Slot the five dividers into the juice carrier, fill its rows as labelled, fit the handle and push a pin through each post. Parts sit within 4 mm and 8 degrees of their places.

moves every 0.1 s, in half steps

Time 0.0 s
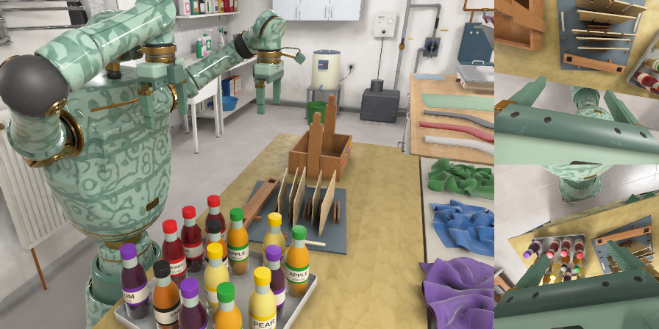C524 R455557447499600501542500591110e421524387 L517569507499600500458500409110e501531575

hold
L503498495500506500500
L510500485500514500500
L518500473500524500500
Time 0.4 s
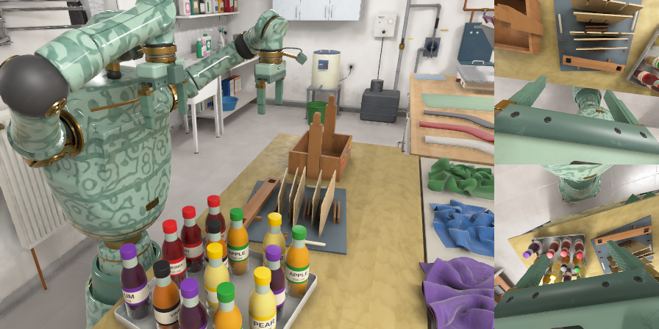C524 R455557447499600500542500591110e421524387 L518569505499600501452500412110e501531574

L526500462500532500500
R497498501 L530498455500536500500
L532500452500538500500
L532500452498540499500
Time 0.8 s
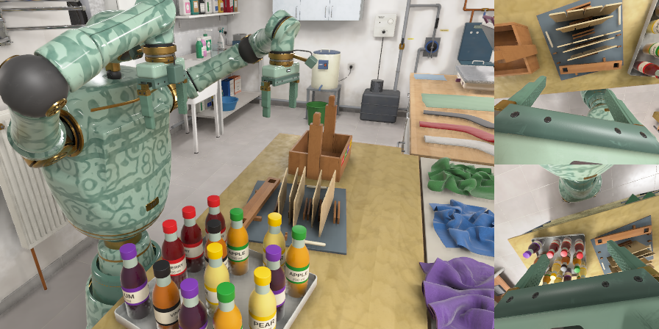C524 R455557447499600500542500591110e421524387 L525569496499600501431500428110e505533563

L530500455498540499500
L529500459499538497500
L526500464501538498500
L521502468500540500500
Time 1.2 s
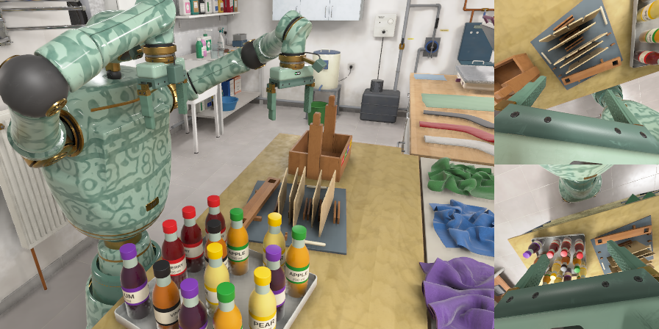C524 R455557447499600500542500591110e421524387 L531569487499600501413500450110e507536552

L520508470500540500500
L518514473498538499500
L516520477498538499500
L513524480498538499500
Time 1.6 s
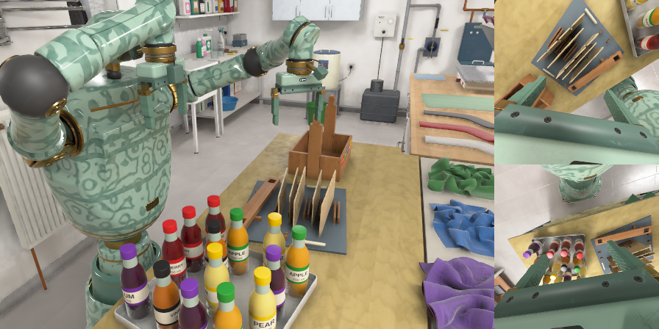C524 R455557447499600500542500591110e421524387 L534572482499600501403499477110e509541545

L512528482501538498500
L510536485501538498500
L508542488500540500500
L506548492498540499500
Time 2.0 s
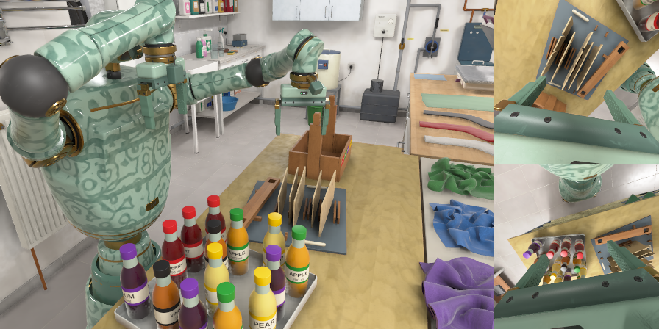C524 R455557447499600501542500591110e421524387 L536580479499600501400499505110e511548541

L504550493498538499500
L502546497500532500500
L501538498500524500500
L498524499500514500500
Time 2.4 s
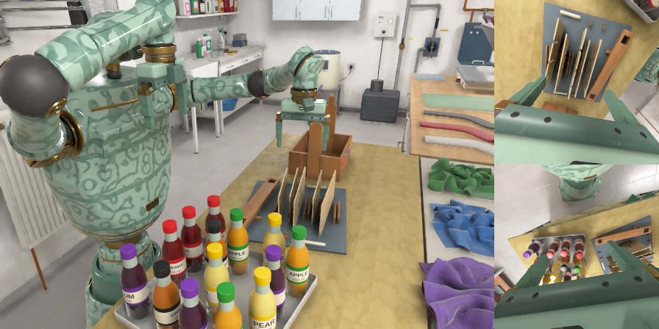C524 R455557447499600501542500591110e421524387 L537589478500600501404499526110e512558541

hold
hold
hold
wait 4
L500520500500500500460
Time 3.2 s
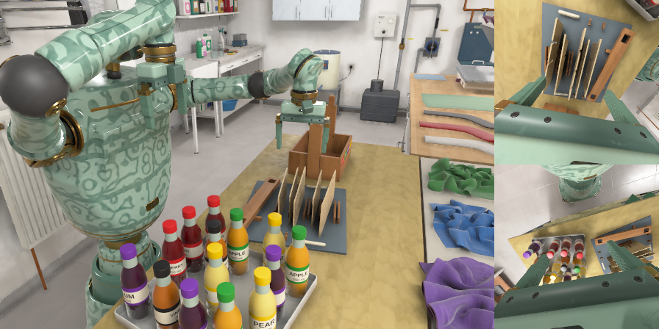C524 R455557447499600501542500591110e421524387 L537590478500600501404499527110e512559541

L502546501500500500460
L504574501500500500460
L504588501500500500460
L502578501500500500460
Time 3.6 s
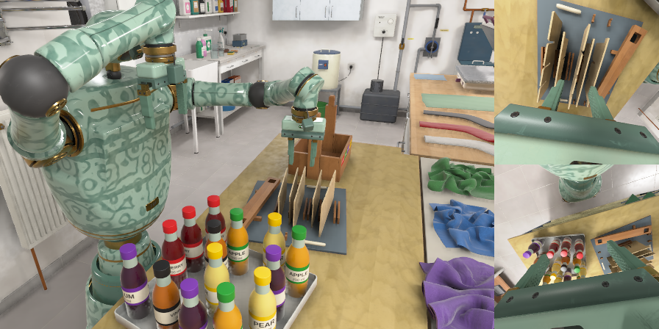C524 R455557447499600501542500591110e421524387 L538604478499600501404499527032e513569542

L500554500498500499480
L499528502
hold
hold
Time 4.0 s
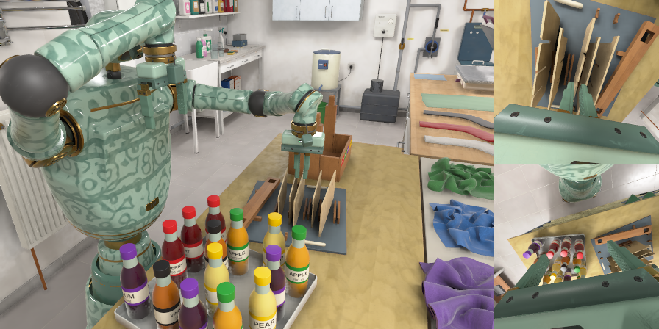C524 R455557447499600501542500591110e421524387 L538611478500600500404500527012e512574543

L498498499
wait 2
L500516500
L500534500
L500546500
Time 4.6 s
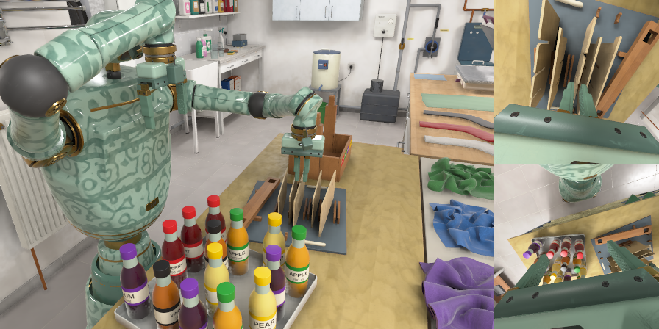C524 R455557447499600501542500591110e421524387 L538615478500600500404500527012e512577543

L498544499
L497534501
L499520502
hold
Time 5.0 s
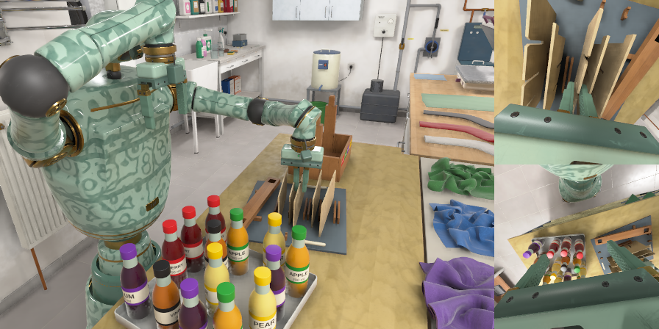C524 R455557447499600501542500591110e421524387 L538622478500600500404500527012e511582543

hold
hold
L498498499500500500488
hold
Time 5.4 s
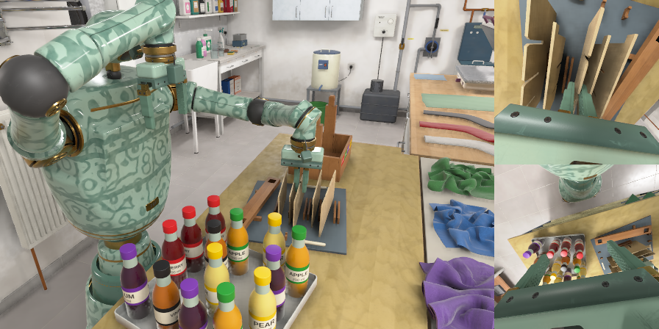C524 R455557447499600501542500591110e421524387 L538622478500600500404500527003e511582543

hold
L499500502
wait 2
L500476500
L500448500
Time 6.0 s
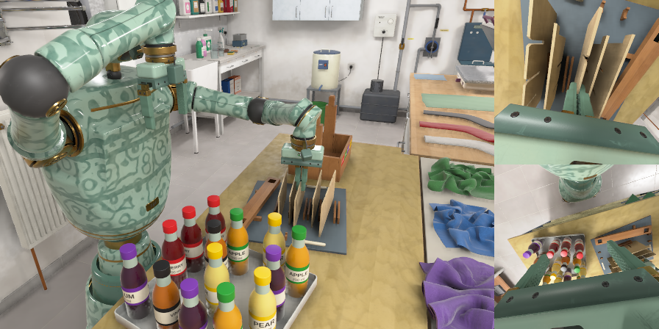C524 R455557447499600501542500591110e421524387 L538619478500600500404500527003e512581543

L497416501
L498398503e506436494
L496390517500502500500
L496398536500504500500
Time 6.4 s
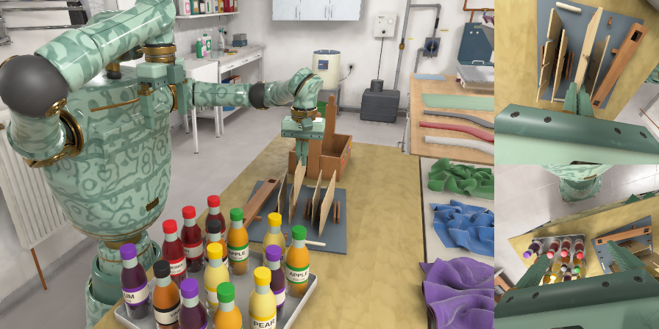C524 R455557447499600501542500591110e421524387 L538599480500600500404500528003e513568543

L494420566500506500500
L492446591e497450587
L491472607502504501500e492468603
L491490611502504501500e484478607
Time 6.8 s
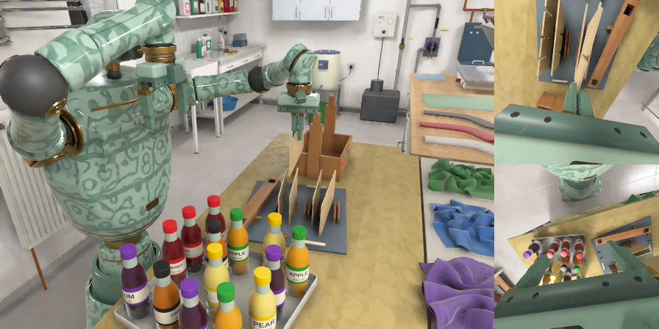C524 R455557447499600501542500591110e421524387 L536589498500600500405500531003e512558560

L494500614502504501500e478492605
L497500616500504500500
L507504615502504501500
L517506615502504501500
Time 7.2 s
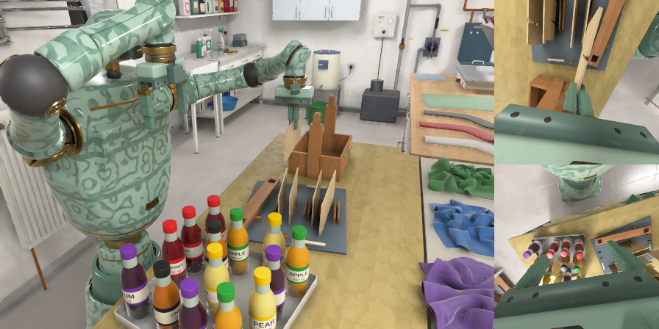C524 R455557447499600501542500591110e421524387 L537589522500600500406500534003e507557581

L531506609502504501500e467508572
L540506606500504500500e467504560
L551508601500504500500e478510540
L558506597
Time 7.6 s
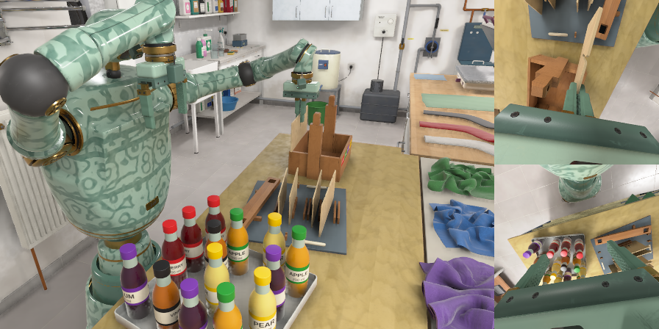C524 R455557447499600501542500591110e421524387 L544590541500600499407500536003e501559593

L562512594503502499500
L567510590501504498500
L565514589501504498500
L558518582501504498500
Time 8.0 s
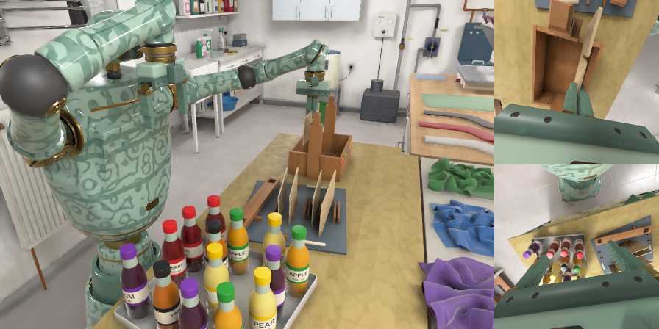C524 R455557447499600501542500591110e421524387 L559593562499600499408499539003e500562595

L540530555
L519538525
L506528506
hold
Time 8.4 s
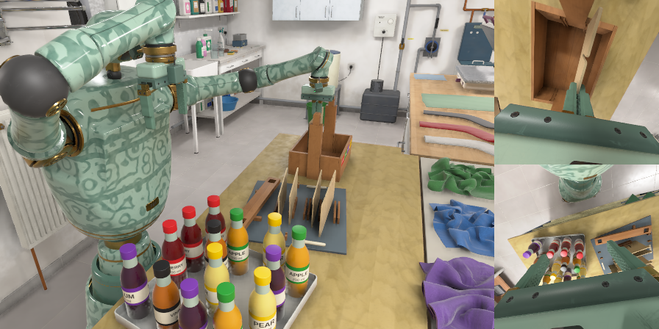C524 R455557447499600501542500591110e421524387 L563599567500600500408500540003e500566595

hold
hold
L499510497
L498522496
L498530499
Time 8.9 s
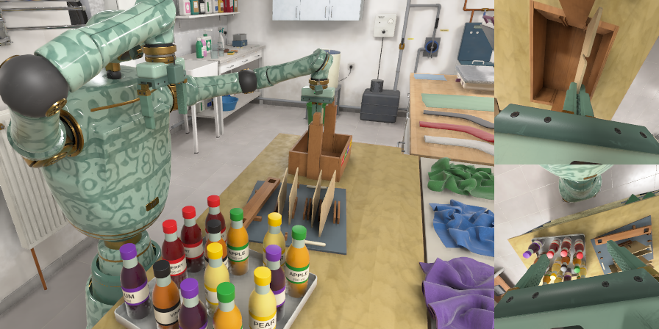C524 R455557447499600501542500591110e421524387 L563602567500600500408500540003e500567595

L498534499
L500548500
L499562502
L499564502
